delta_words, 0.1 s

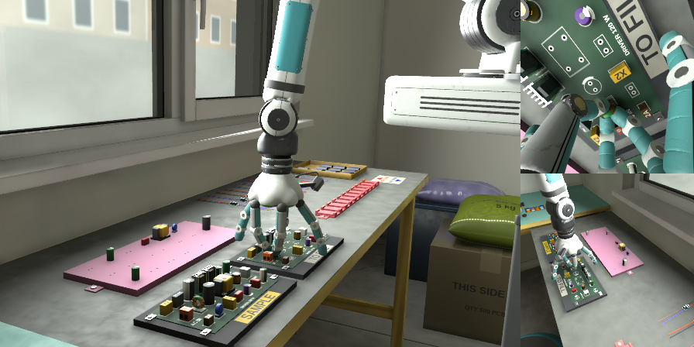R 37 330 986, 0 100 0, -40 0 -92, 4, tips 0 -9 146, 89 -29 145, 7 8 146, -6 8 146, -90 -29 145. Camera 348, 1 18 98, 100 -3 0

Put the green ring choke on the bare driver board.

R down 1 open 1t500499500i500500500m500501500r500501500l500500500
